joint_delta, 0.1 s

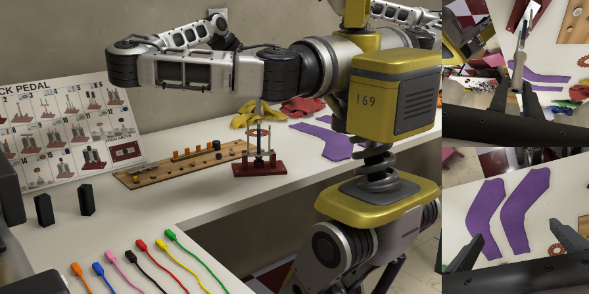R joints 101 78 -79 132 -73 105 -124, 299 -291 1052, 0 0 -100, 0 100 0, 110. L joints 96 52 -82 126 120 -68 -35, 305 56 1058, -18 -56 -81, 95 -30 0, 23. Torso joints 408. Base. Camera -619 805 1347, 78 -52 -36, -57 -82 -3

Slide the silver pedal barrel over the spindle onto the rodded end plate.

L490500495502487507498494 B500500500
